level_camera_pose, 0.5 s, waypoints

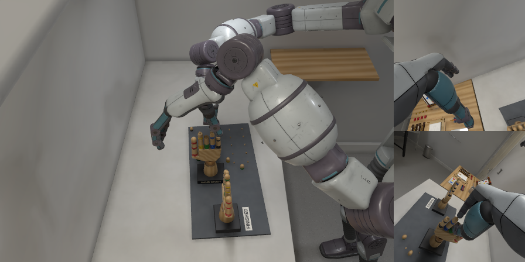R 4 936 1008, -1 99 -14, -3 -14 -99, 10, tips 22 37 153, 23 80 155, 8 55 93. L -53 645 656, 0 100 0, 99 0 13, 119, tips 22 14 152, 30 -130 154, 6 -130 154. Base. Camera 1215, -4 69 72, 100 5 0
R501734502499599486497486401010t500500500i500500500m500500500 L487661414500600500599500513119t500500500i500500500m500500500 B500500500

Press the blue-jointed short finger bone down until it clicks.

R501738503499599485497485401010t501500500 L487661414500600500599500514119
